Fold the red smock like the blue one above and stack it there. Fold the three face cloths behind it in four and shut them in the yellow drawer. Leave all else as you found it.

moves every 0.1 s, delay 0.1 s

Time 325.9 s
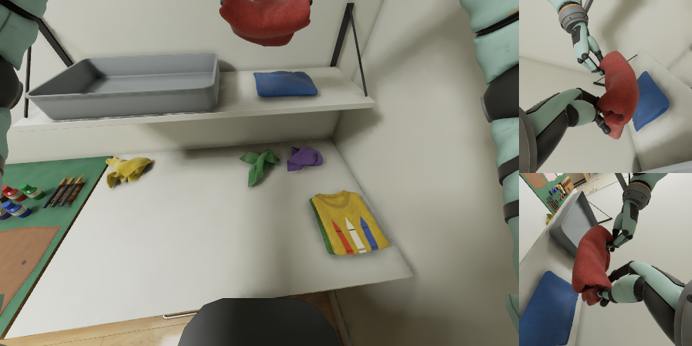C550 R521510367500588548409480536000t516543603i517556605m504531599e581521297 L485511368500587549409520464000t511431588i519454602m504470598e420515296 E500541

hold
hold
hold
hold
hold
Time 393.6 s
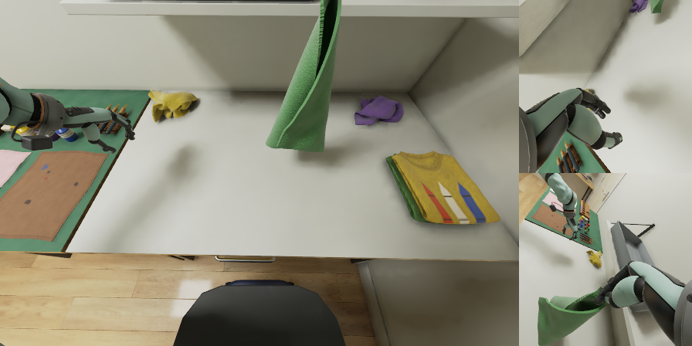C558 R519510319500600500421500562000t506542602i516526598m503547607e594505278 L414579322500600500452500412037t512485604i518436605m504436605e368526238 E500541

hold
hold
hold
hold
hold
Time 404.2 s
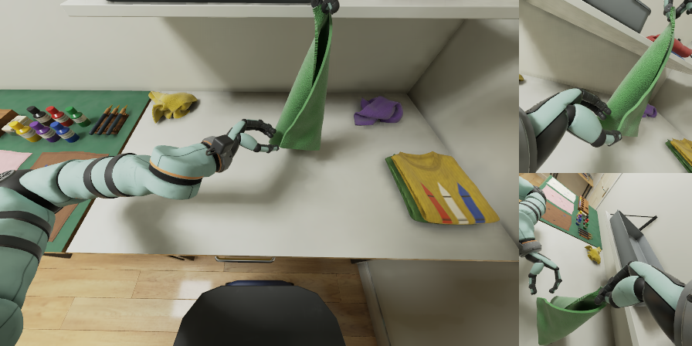C558 R522519328500600500421500562000t507542602i516526598m503547607e594511281 L507569315591540511511500401031t513482605i518439605m504439605e397569281 E500541

L514502501
L513503501
L512503501
L511502501
L509502501
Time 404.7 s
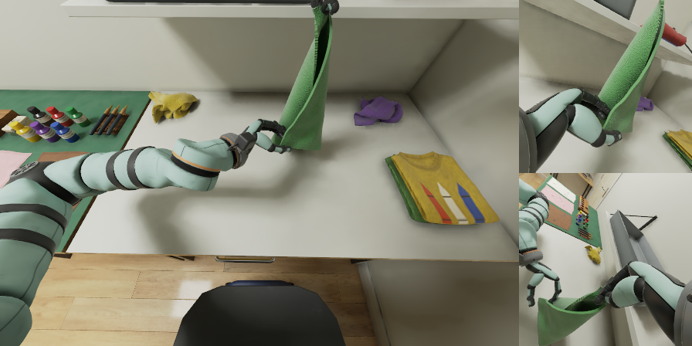C558 R522519328500600500421500562000t507542602i516526598m503547607e594511281 L514572316590544507508500400031t513482605i518439605m504439605e404569286 E500541

hold
L501499499
hold
hold
hold
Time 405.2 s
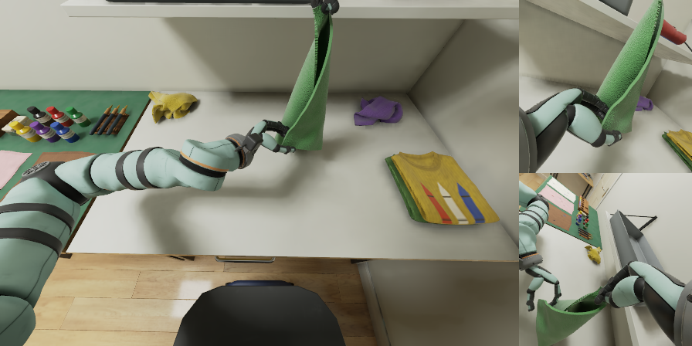C558 R522519328500600500421500562000t507542602i516526598m503547607e594511281 L516573316590544507508500400031t513482605i518439605m504439605e406570287 E500541

hold
L499498499
hold
hold
hold
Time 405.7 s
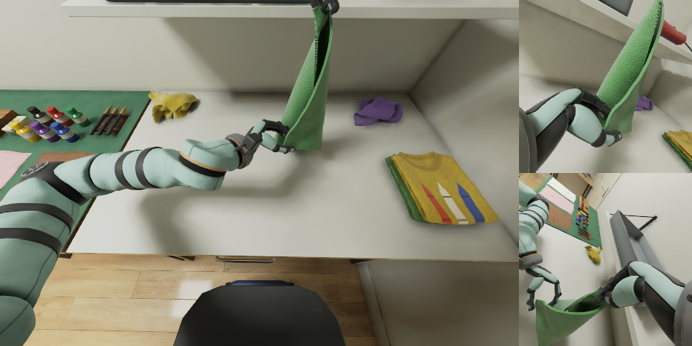C558 R522519328500600500421500562000t507542602i516526598m503547607e594511281 L516572317590544507508500400031t513482605i518439605m504439605e406570287 E500541

hold
hold
hold
hold
hold
hold
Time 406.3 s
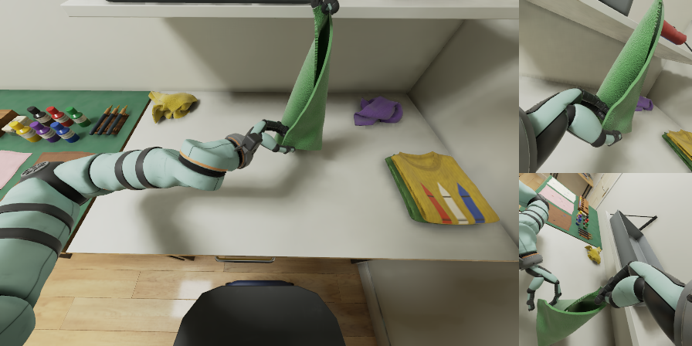C558 R522519328500600500421500562000t507542602i516526598m503547607e594511281 L516572317590544507508500400031t513482605i518439605m504439605e406570287 E500541

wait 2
Lt500499500i500501500
Lt500494500i500505500m500504500
hold
Lt500495500i500506500m500504500
Lt500495500i500506500m500504500
Lt500496500i500506500m500504500
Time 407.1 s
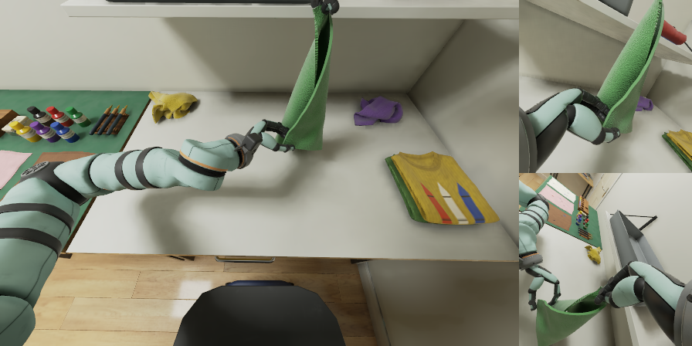C558 R522519328500600500421500562000t507542602i516526598m503547607e594511281 L516572317590544507508500400020t513477605i518444606m504443605e406570287 E500541

Lt500495500i500506500m500504501
Lt500495500i500506500m500504501
Lt500495500i500506500m500505500
Lt500495500i500506500m500506500
Lt500495500i500506500m500506500
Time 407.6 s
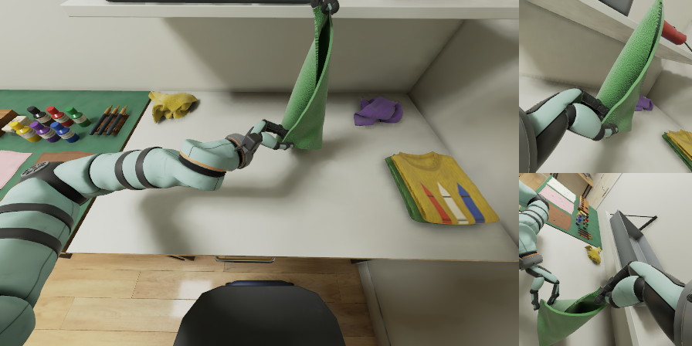C558 R522519328500600500421500562000t507542602i516526598m503547607e594511281 L516572317590544507508500400007t513471605i518452606m504449606e406570287 E500541

Lt500495500i500507499m500506500
Lt500494500i500507498m500506500
Lt500492499m500506499
Lt500497499i499504499m500506499
Lt500489497i498507498m500503498
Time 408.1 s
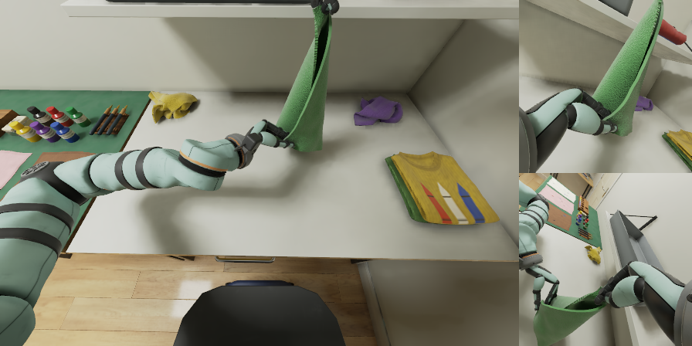C558 R522519328500600500421500562000t507542602i516526598m503547607e594511281 L516572317590544507508500400000t513469606i519456606m504457606e406570287 E500541

Lt501481493i498512495m500505496
Lt503473490i498517493m500507496
Lt503473489i497518492m501508496
Lm501508496
hold
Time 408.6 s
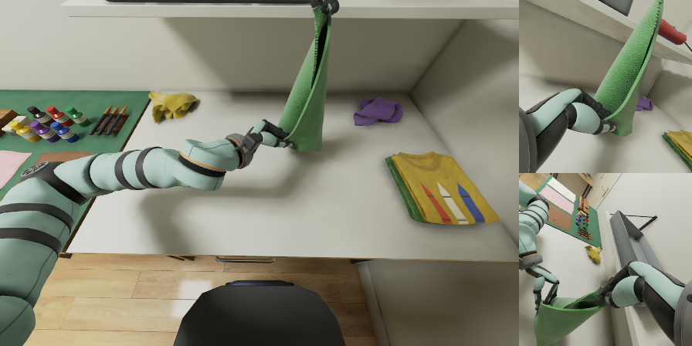C558 R522519328500600500421500562000t507542602i516526597m503547607e594511281 L516572317590544507508500400000t512467606i518457606m503458606e406570287 E500541

hold
hold
Lm501508496
hold
hold
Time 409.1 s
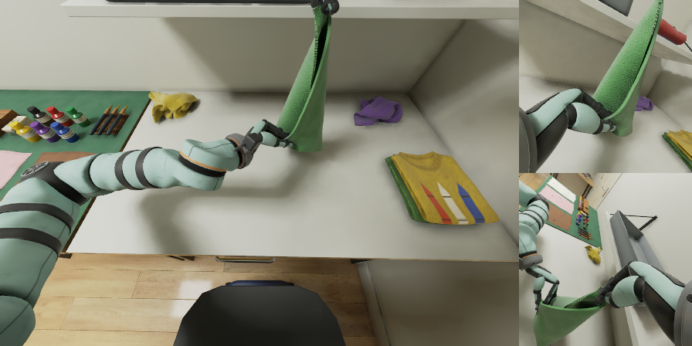C558 R522519328500600500421500562000t507542602i516526597m503547607e594511281 L516572317590544507508500400000t512467606i519457606m503458606e406570287 E500541

Lt503473489
hold
R501499498500499500500 L496496499500500501500
R502501498500498500500 L491493500500500503500
R502502497500497500500 L488491500500501504500
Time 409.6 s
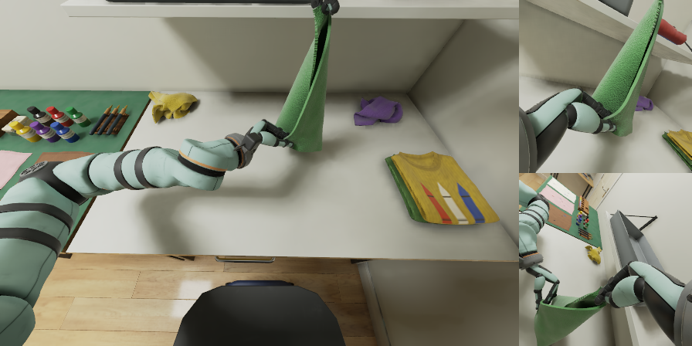C558 R522519328500600500421500561000t507542602i516526597m503547607e595511281 L515572317589544507508500400000t512467606i519457606m503458606e406569287 E500541

R502502497500496500500 L486489500500501506500
R503503497500495500500 L484488501501501507500e485473499
R504504497501495500500 L482487501501502507500
R503504497501495500500 L482487501501502507500
R503504497500495500500 L483487501500501507500
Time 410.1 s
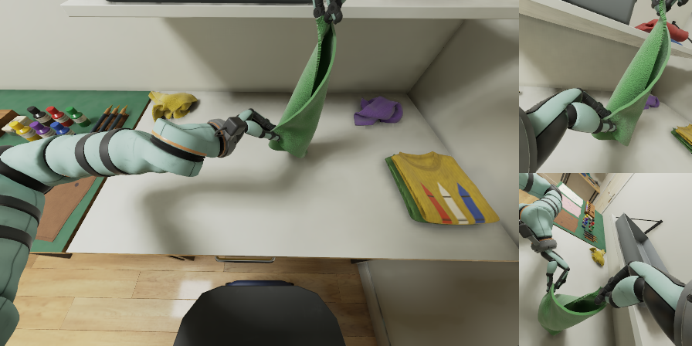C558 R523522327500600500417500555000t507542602i516526597m503547607e597514281 L506567317584554506505502400000t512467606i519457606m503458606e398557286 E500541

R502504497499495500500 L483486501500501508500
R502504498500495500500 L483485501501502508500
R502505498500495500500 L484485501501502509500
R502505497500496500500 L485485501501502510500
R502505497500496500500 L485484501501502510500
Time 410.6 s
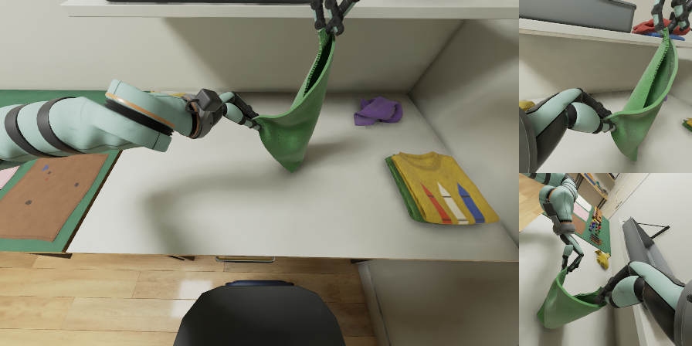C558 R525525326500600500412500547000t507542602i516526597m503547607e598517281 L497560319575566504502504400000t512467606i519457606m503458606e392543282 E500541

R502505498500495500500 L484484502501502509500
R502504498500495500500 L484485502501503509500
R502504498500495500500 L484485501501503510500
R502505498500495500500 L485484501501502510500
R502505497500495500500 L486484502501502510500
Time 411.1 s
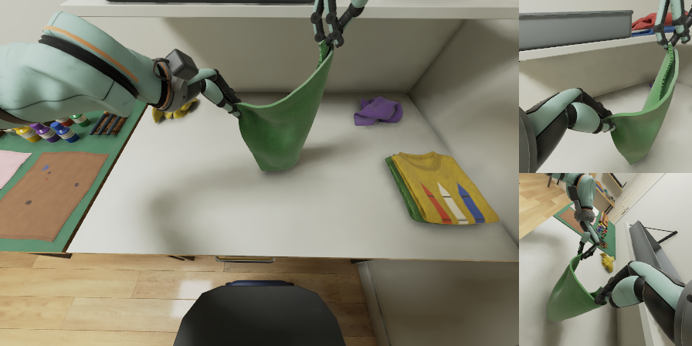C558 R526529326500600500408500539000t507542602i516526597m503547607e600520281 L487553320562578503497506400000t512467606i519457606m503458606e388532277 E500541

R502505497500495500500 L487483503501503510500
R502505498500495500500 L488482503501503510500
R501505498500495500500 L489481503501504510500
R501505497500495500500 L489481503501504510500
R501505497500495500500 L489482503501503510500
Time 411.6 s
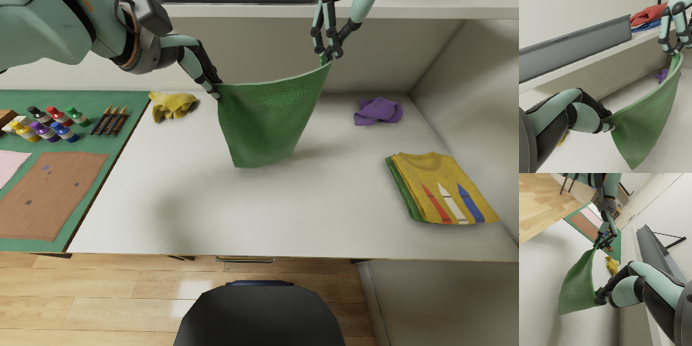C558 R527532325500600500405500530000t507542602i516526597m503547607e601523282 L480544322546589501490507401000t512467606i519457606m503458606e388524275 E500541

R502505497500496500500 L490483503501504510500
R502505498500496500500 L492485503501503508500
R501503498500497500500 L493487502500502506500
R501501498500498500500 L495490501500502504500
hold
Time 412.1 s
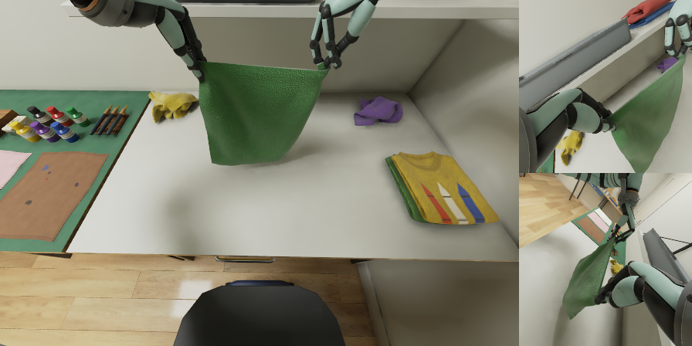C558 R527536324500600500403500522000t507543601i516526598m503548607e601525282 L474536324531595499482505402000t512467606i519457606m503458606e390518275 E500541

hold
hold
hold
hold
hold
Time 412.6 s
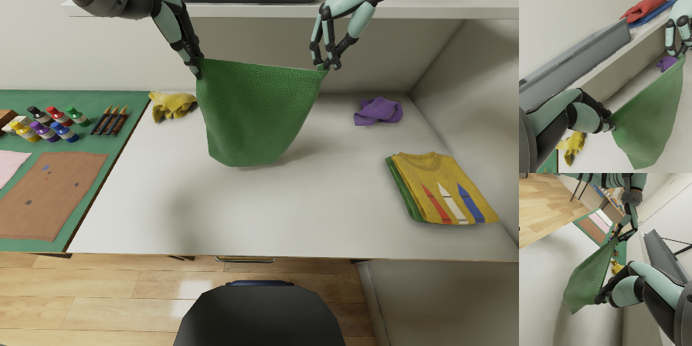C558 R527536324500600500402500522000t507543601i516526598m503548607e601526282 L474536324530595499482505402000t512466606i519457606m503458606e390518275 E500541

hold
hold
hold
hold
hold
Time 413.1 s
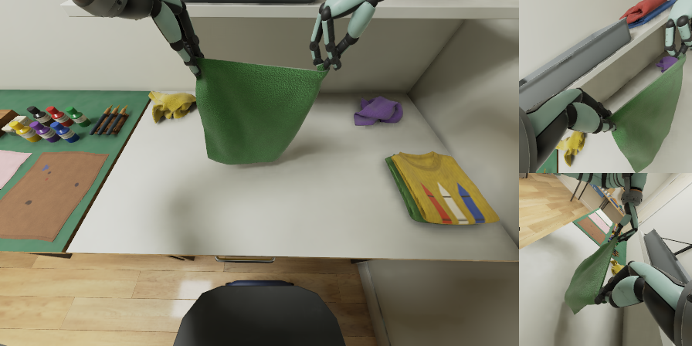C558 R527536324500600500402500522000t507543601i516526598m503548607e601526282 L474536324530595499482505402000t512466606i519457606m503458606e390518275 E500541

hold
hold
hold
hold
hold
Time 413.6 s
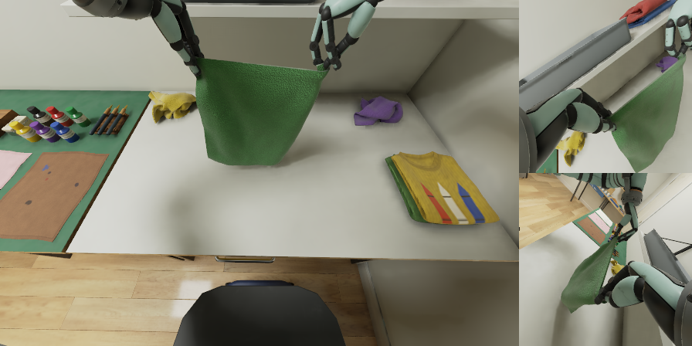C558 R527536324500600500402500522000t507543601i516526598m503548607e601526282 L474536324530595499482505402000t512466606i519457606m503458606e390518275 E500541

hold
hold
hold
hold
hold
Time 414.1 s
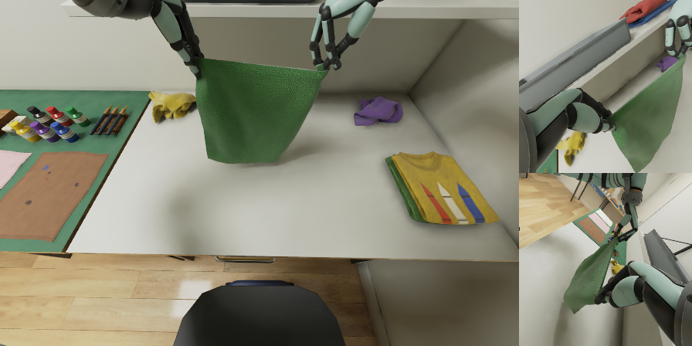C558 R527536324500600500402500522000t507543601i516526598m503548607e601526282 L474536324530595499482505402000t512466606i519457606m503458606e390518275 E500541

hold
hold
hold
hold
hold
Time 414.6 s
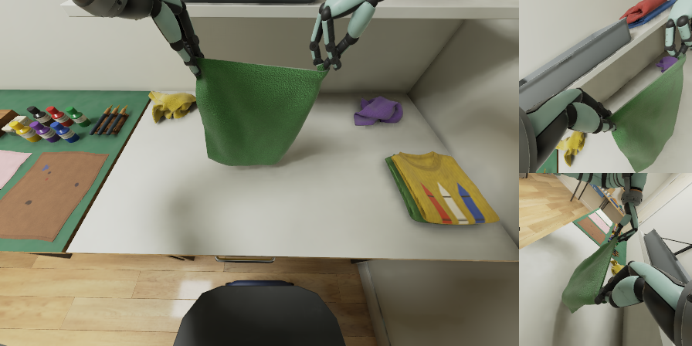C558 R527536324500600500402500522000t507543601i516526598m503548607e601526282 L474536324530595499482505402000t512466606i519457606m503458606e390518275 E500541

hold
hold
hold
hold
hold
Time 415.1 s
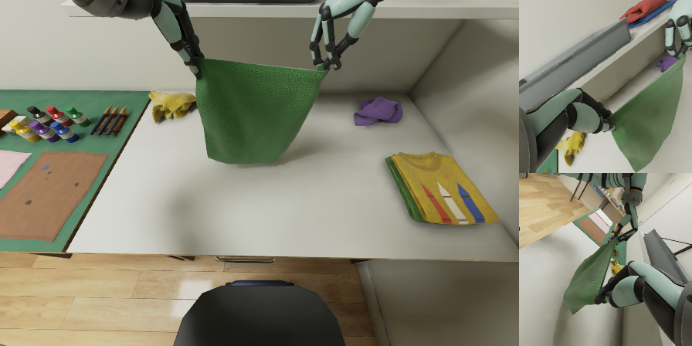C558 R527536324500600500402500522000t507543601i516526598m503548607e601526282 L474536324530595499482505402000t512466606i519457606m503458606e390518275 E500541

hold
hold
hold
hold
hold
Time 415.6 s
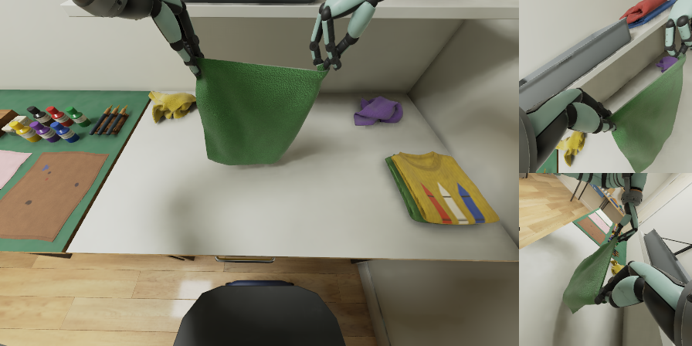C558 R527536324500600500402500522000t507543601i516526598m503548607e601526282 L474536324530595499482505402000t512466606i519457606m503458606e390518275 E500541

hold
hold
hold
hold
hold
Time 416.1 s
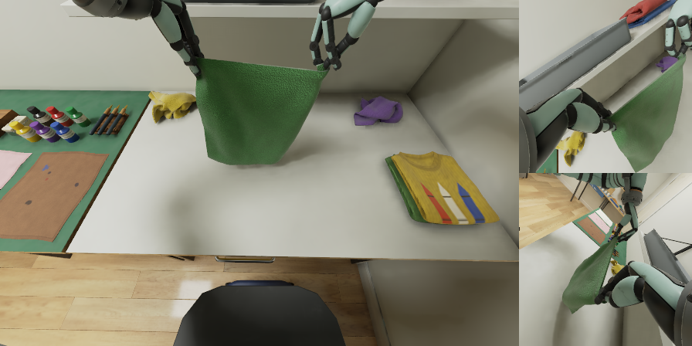C558 R527536324500600500402500522000t507543601i516526598m503548607e601526282 L474536324530595499482505402000t512466606i519457606m503458606e390518275 E500541

hold
hold
hold
hold
hold
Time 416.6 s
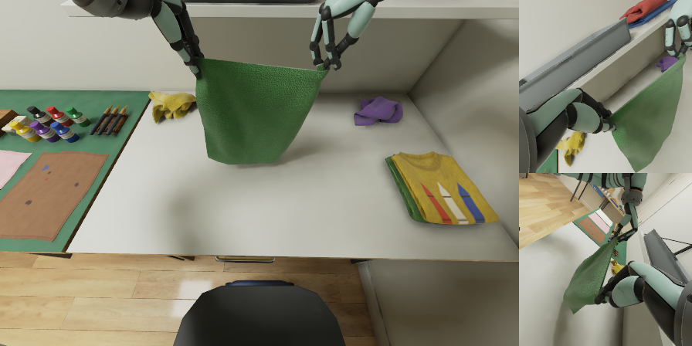C558 R527536324500600500402500522000t507543601i516526598m503548607e601526282 L474536324530595499482505402000t512466606i519457606m503458606e390518275 E500541

hold
hold
hold
hold
hold
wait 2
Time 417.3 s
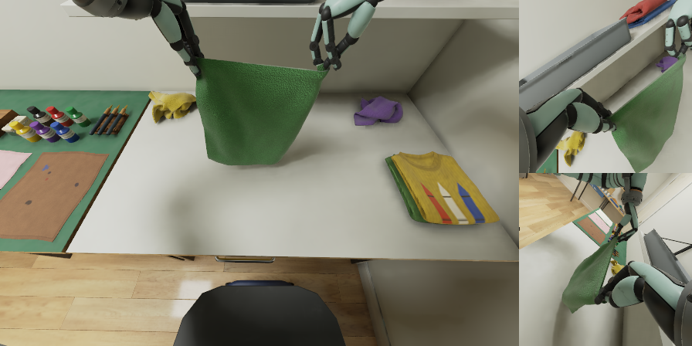C558 R527536324500600500402500522000t507543601i516526598m503548607e601526282 L474536324530595499482505402000t512466606i519457606m503458606e390518275 E500541

hold
hold
hold
R499499499 L499499499
R494499501 L493500500
R488498502500499500500 L487501502501500500500
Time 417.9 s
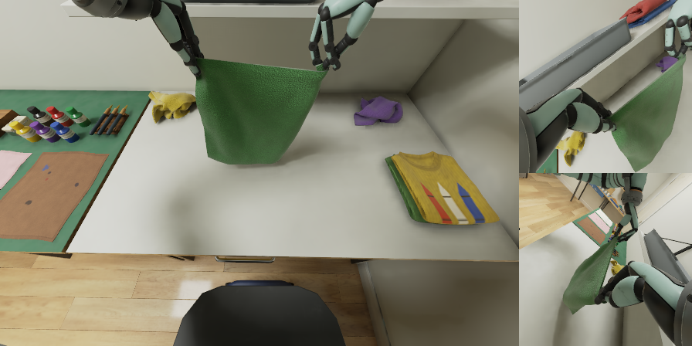C558 R527536324500600500402500522000t507543601i516526598m503548607e601526282 L473536325530596499481505402000t512466606i519457606m503458606e390518275 E500541

R483498503500498500500 L482502503501501501500
R480499504500498500500 L480503504501502501500
R478499504500498500500 L478503504501502501500
R477498504501498500500 L477503504501502501500
R477498504501498500500 L477503504501503501500
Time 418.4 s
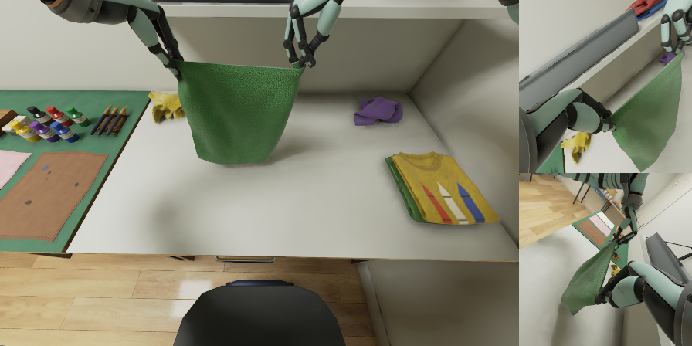C558 R516536327500600499402500518000t507543601i516526598m503548607e593525287 L463538327528596500479506403000t512466606i519457606m503458606e384521270 E500541

R477499505500498500500 L477503505501503502500
R477499505500498500500 L478503505501502502500
R477499504501497500500 L478503504501502501500
R477500504501497501500 L477503504
R477500504501498501500 L477503504500501501500
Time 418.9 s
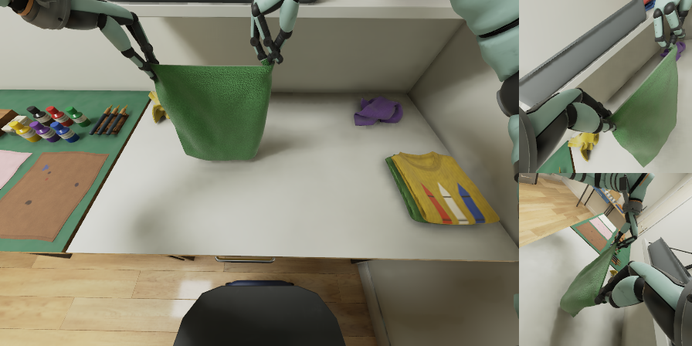C558 R503536330501600500401501513000t507543601i516526598m503548607e582524292 L450541330526597501474508404000t512466606i519457606m503458606e379524263 E500541

R478501504501498500500 L478503503
R478502503500497500500 L478503503
R477503503500497500500 L478503503
R477504503501498500500 L478503503
R478503503501498501500 L478503503
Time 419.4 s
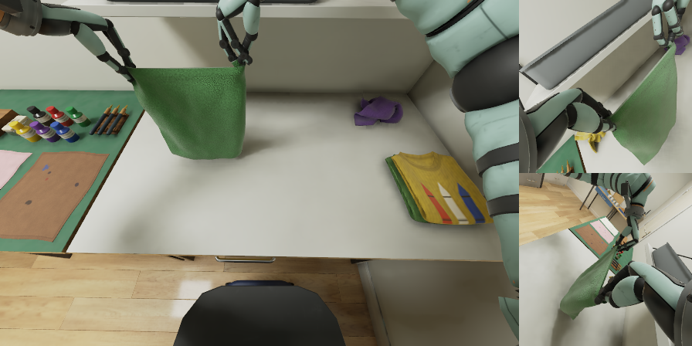C558 R490538333501600499400501508000t507543601i516526598m503548607e569524296 L437543333525597500473507404000t512466606i519457606m503458606e375525256 E500541

R478503503501497501500 L478503503
R480505503501497500500 L480505503
R483507501500498500500 L484507501
R488511499500498501500 L489511498
R493514496 L494514495
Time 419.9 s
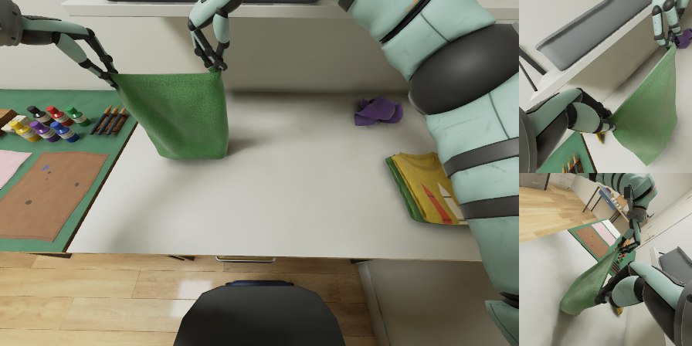C558 R479542335501600499400501503000t507543601i516526598m503548607e557526297 L426548335525597500473507404000t512466606i519457606m503458606e372526251 E500541

R497517492 L498517492
R500518490 L500518490
R501518487 L501517487
R501517485 L501517484
R501517484 L500517483
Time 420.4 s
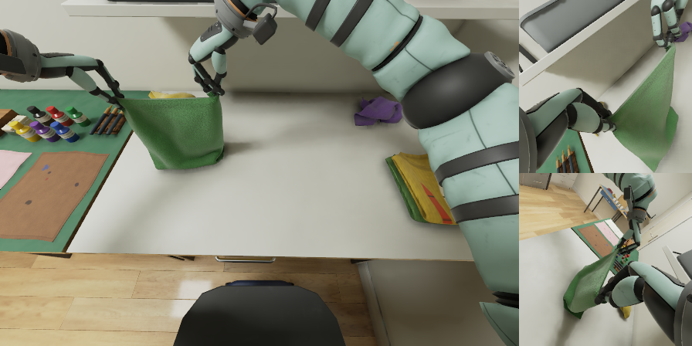C558 R477553330500600500400500503000t507543601i516526598m503548607e560533298 L425558330525597500473507404000t512467606i519457606m503458606e370526245 E500541

R501517483 L500516483
R501516482 L501515483
R502516482 L501515483
R502516482 L501516483
R501515483e507507500 L501516482
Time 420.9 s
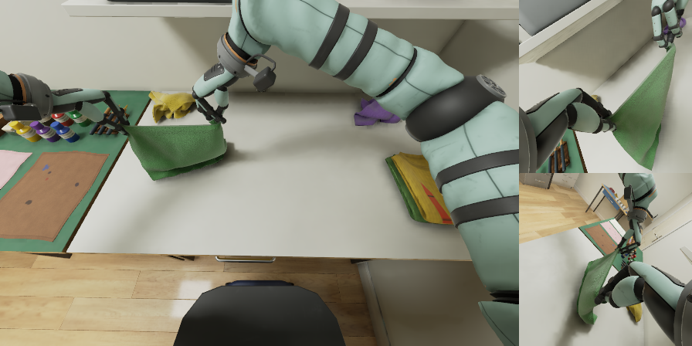C558 R477564320500600500400500503000t507543601i516526597m503548607e567540299 L425569320525597501473507404000t512466606i519457606m503458606e369522234 E500541

R501516483 L501515482
R501515482 L501515482
R501515482 L501515482
R501515481500500500500 L501514482
R501514482 L501514483
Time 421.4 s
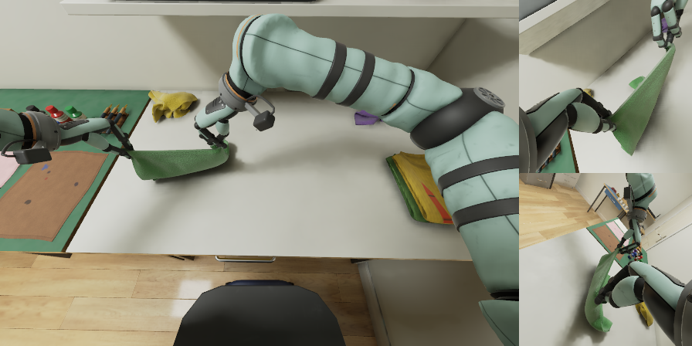C558 R477572311500600500400500503000t507543601i516526597m503548607e570543298 L425577311525597500473507404000t512466606i519457606m503458606e370518228 E500541

R501513484 L500513484
R501512486 L500511486
R501509488 L501509488
R501504493
R501500497 L501500497
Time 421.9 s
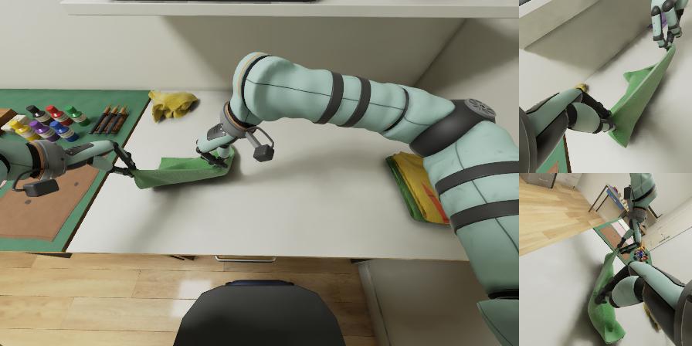C558 R477579304500600500400500503000t507543601i516526597m503548607e572547298 L425584304525597500473507404000t512466606i519457606m503458606e371515224 E500541

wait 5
L501498499
hold
hold
R502499499 L502498500
R502499500 L502498501 B499501500
R503498502 L502498502 B497502500
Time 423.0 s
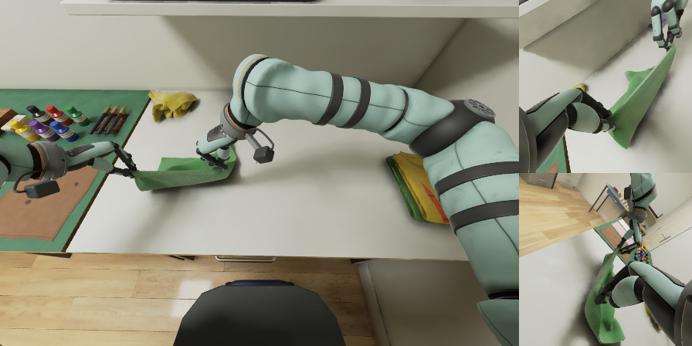C558 R477579304500600500400500503000t507543601i516526597m503548607e572547298 L425584304525597500473507404000t512466606i519457606m503458606e371515224 E500541

R503498503 L502498502 B496502500
R504498504 L503498503 B495503501
R505498506 L505498506 B493504501
R505499507 L506499507 B492504500
R506498507 L506498507 B491505500
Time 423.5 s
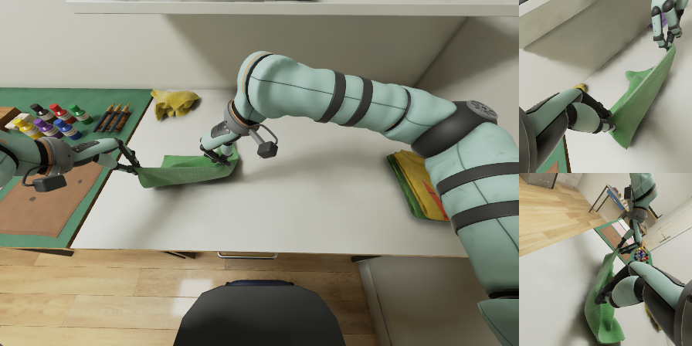C558 R478579307500600500400500503000t507543601i516526597m503548607e573548297 L426584307525597500473507404000t512466606i519457606m503458606e370517227 E500541

R507498509 L506498509 B490506500
R507498510 L507498510 B490506500
R508499510 L508498511 B489507500
R509499511 L508498512 B487507500
R508498512 L508498511 B487507501
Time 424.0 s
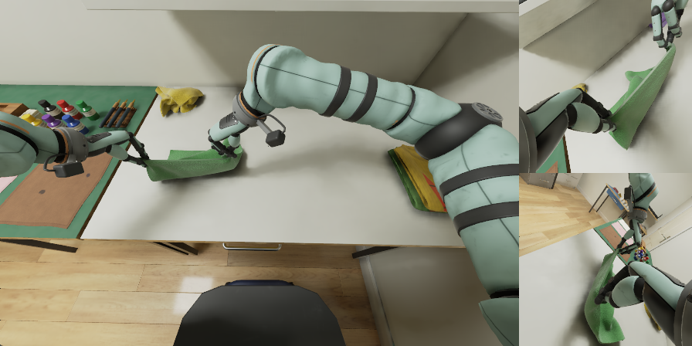C558 R482579312500600500400500503000t507543601i516526597m503548607e575548297 L430584312525597500473507404000t512467606i519457606m503458606e368523234 E500541

R509498512 L509498511 B487508501
R509499513 L509498513e501511519 B486508500
R509499513 L508498514 B486508500
R510498513 L509498513 B486508500
R509498513 L509499512 B486508500
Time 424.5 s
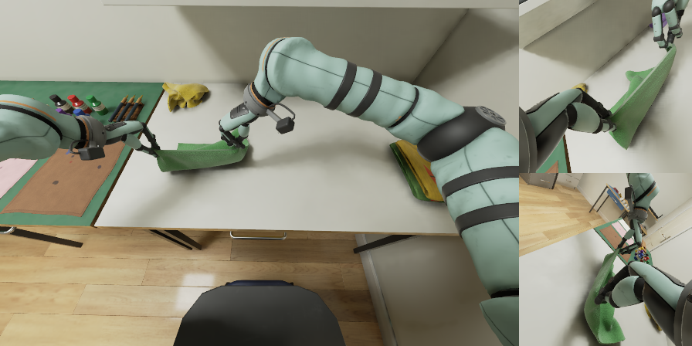C558 R486580320500600500400500503000t507543601i516526597m503548607e577549296 L434585320525597500473507404000t512467606i519457606m503458606e369529243 E500541

R509498512 L509498512 B486508501
R508499512 L508498513 B487508501
R508499512 L508498512 B487507500
R508499512 L508499512 B487507500
R509498510 L508498510 B488507500
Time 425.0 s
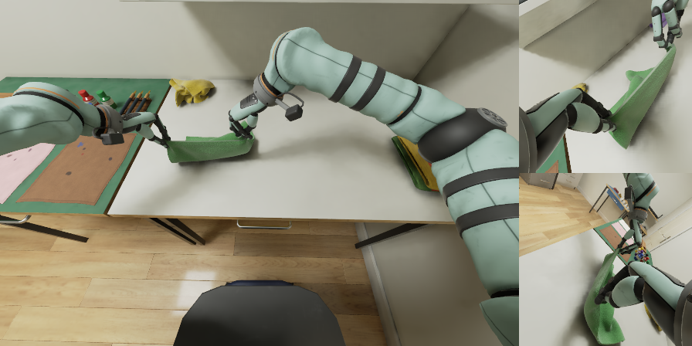C558 R491580328500600500400500503000t507543601i516526597m503548607e578550296 L439585328525597500473507404000t512467606i519457606m503458606e371535251 E500541

R507498509 L507497509 B489506500
R506498509 L506498509 B490506501
R506498508 L507499508 B491505501
R506499507 L505499507 B492504500
R506499505 L505498506 B494504500
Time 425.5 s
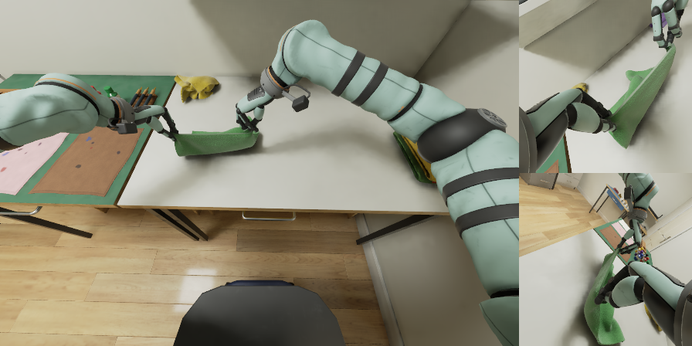C558 R494580334500600500400500502000t507543601i516526597m503548607e577550296 L442585334525597500473507404000t512467606i519457606m503458606e373538258 E500541

R505498504501501500500 L504498504 B495503500
R503498503 L503499503 B496502500
R502498501500500500500 L503498502 B497502500
R502498500
R501499500
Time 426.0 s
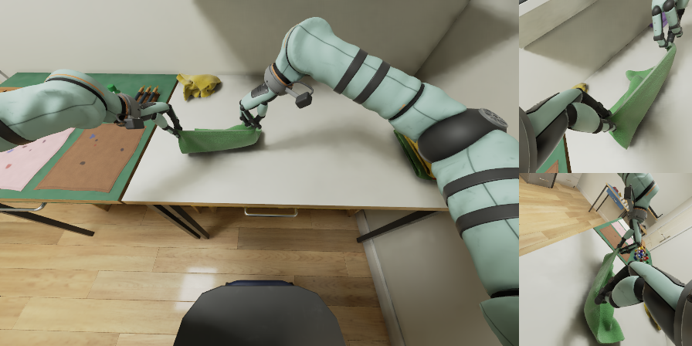C558 R496580336500600500400500503000t507543601i516526597m503548607e577550296 L444585336525597500473507404000t512467606i519457606m503458606e374539261 E500541

hold
hold
hold
R501501493 L501500494
R501504489 L501503490
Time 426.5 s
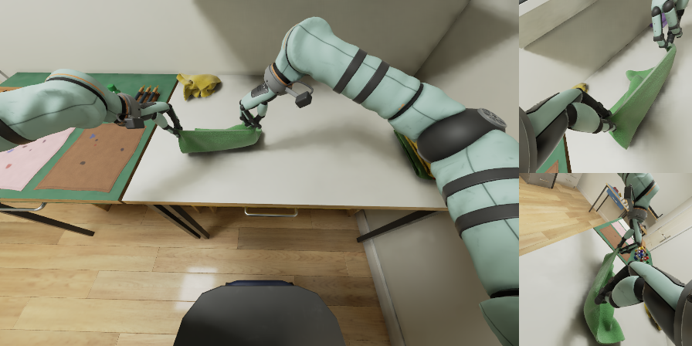C558 R496580336500600500400500503000t507543601i516526597m503548607e577550296 L444585336525597500473507404000t512467606i519457606m503458606e374539260 E500541

R501506486 L501505487
R502508484 L501506486
R502508482 L501507485
R501508481 L501507484
R501509481 L500507483
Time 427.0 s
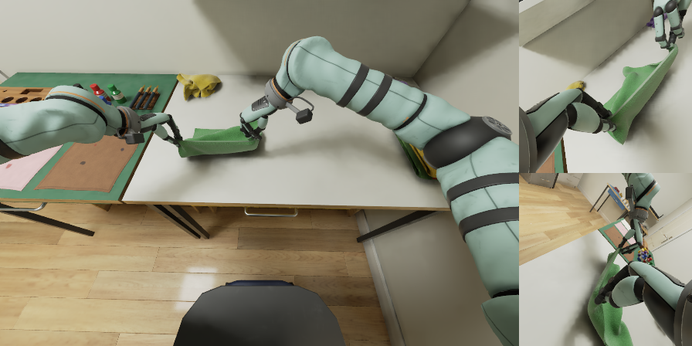C558 R496585328500600500400500503000t507543601i516526597m503548607e582553294 L444589329525597500473507404000t512467606i519457606m503458606e372539256 E500541

R501510482 L500507483
R501510482500500500500 L501508483
R501510482501501500500 L501508484501501501500
R501510482 L501507484502502503500
R502511482502502500500 L501508483502503504500
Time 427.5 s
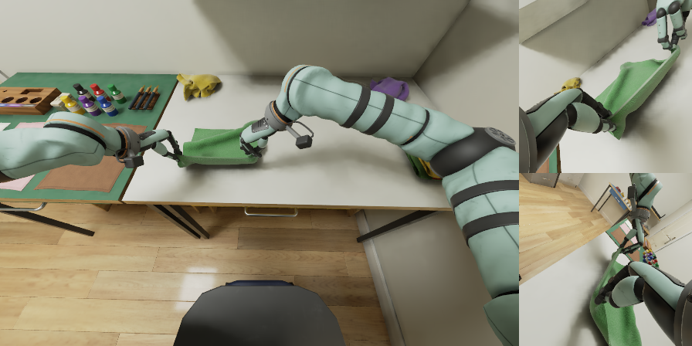C558 R496590319500600501400500504000t507543601i516526597m503548607e586556292 L444594321525597501473508404000t512467606i519457606m503458606e370538252 E500541

R501511483503503501500 L501508483503503505500
R501511483502502501500 L501508483503503505500
R501511483502502500500 L502508484503503504500
R501512483503503500500 L502508484503503504500
R500511483503503500500 L501508484503503505500
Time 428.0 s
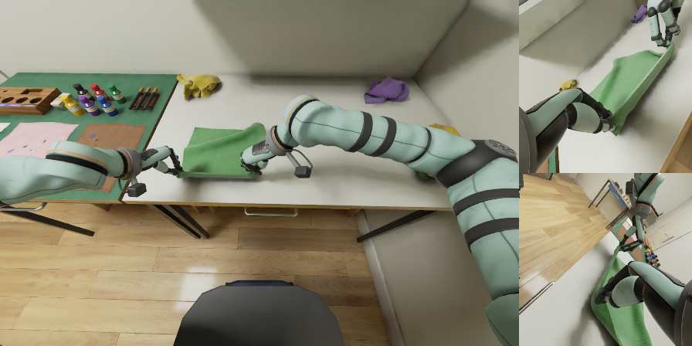C558 R496598309500600506400499509000t507543601i516526597m503548607e590562289 L444600312516598506466511407000t512466606i519457606m503458606e368539248 E500541

R501510484502502500500 L500507485503503505500
R501509487502501500500 L500506488502503503500
R501507489501501500500 L501505490501502502500
R500503493 L501502494501501502500
hold
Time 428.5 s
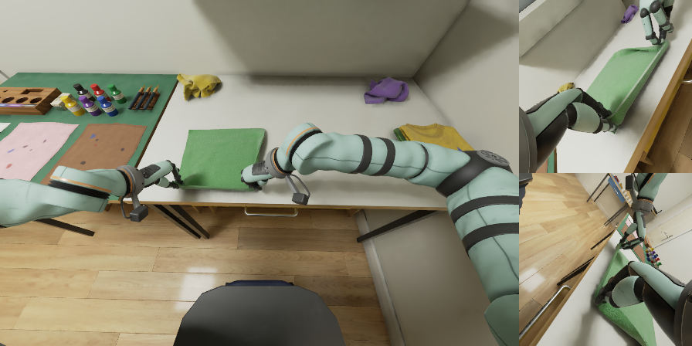C558 R496604303500600510401499513000t507543601i516526597m503548607e591565288 L444604306510599510461513409000t512466606i519457606m503458606e368540246 E500541

R501499499
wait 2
Rt511530479i499492494m501480489
Rt508513492i501505502m500491494
Rt506488502i502525508m500506498
Rt505474503i503529507m500514498
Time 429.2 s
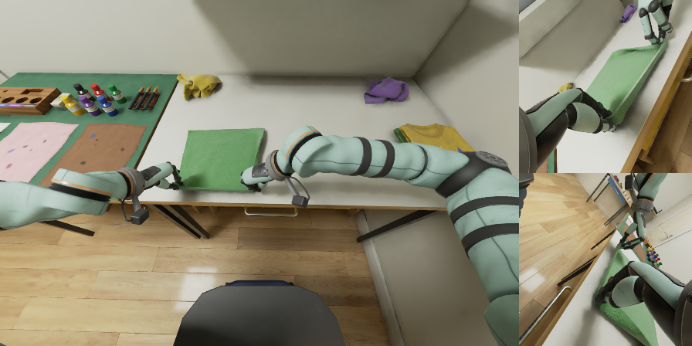C558 R496604303500600509401499513000t507543601i516529599m503549607e591565288 L444604306510599510461513409000t512466606i519457606m503458606e368540246 E500541

Rt506472503i501528505m501513498
Rt504474502i499518502m501510499
Rt501491501m500503500
Rt500499500i499505500
Rt499503500m500498500
